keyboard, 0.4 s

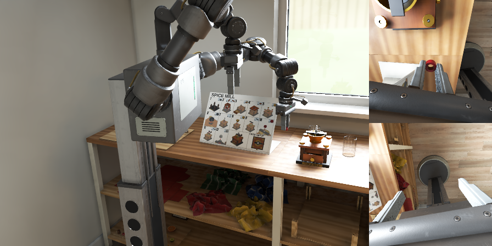R 162 287 1202, 0 100 0, -31 0 -95, 110. L 448 579 1537, 0 100 0, -67 0 -74, 21. Base. Camera 755, -2 33 95, 100 6 0

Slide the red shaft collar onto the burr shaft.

L> d93 r30 s4 x21
